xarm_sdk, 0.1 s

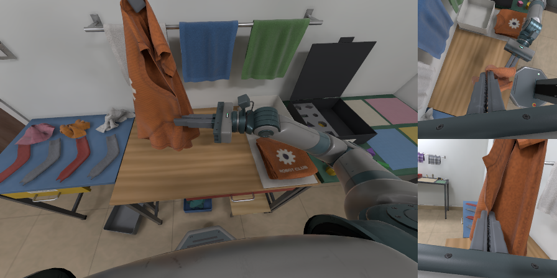R 470 25 356, 30 95 -11, 95 -30 0, 3. L 533 63 624, 11 -42 -90, -94 -34 5, 3. Base. Camera 129 -13 686, 60 -10 -79, -17 -99 0
right.set_servo_cartesian([470.1, 25.2, 355.7, -179.7, -83.5, 72.0])
right.set_gripper_position(17)
left.set_servo_cartesian([532.5, 62.7, 624.1, 177.1, -25.4, -68.7])
left.set_gripper_position(19)
base.move(0.0, 0.0, 0.0)

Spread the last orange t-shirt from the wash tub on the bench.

right.set_servo_cartesian([473.3, 7.2, 365.0, -178.9, -77.9, 69.7])
right.set_gripper_position(0)
left.set_servo_cartesian([542.2, 57.7, 627.1, 176.5, -26.2, -64.4])
left.set_gripper_position(17)
